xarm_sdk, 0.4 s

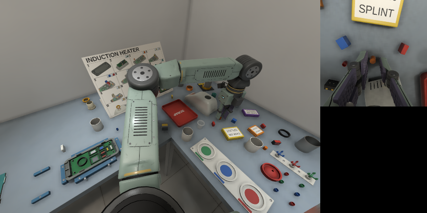R 518 -444 32, 0 0 -100, 5 100 0, 22. Base. Camera 234 -27 467, 69 -24 -68, -32 -95 0
arm.set_servo_cartesian([518.1, -444.0, 32.5, -179.9, 0.0, 177.4])
arm.set_gripper_position(156)
base.move(0.0, 0.0, 0.0)

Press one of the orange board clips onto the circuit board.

arm.set_servo_cartesian([518.7, -444.0, 25.7, -179.8, 0.1, 177.4])
base.move(-0.1, -0.1, 0.0)
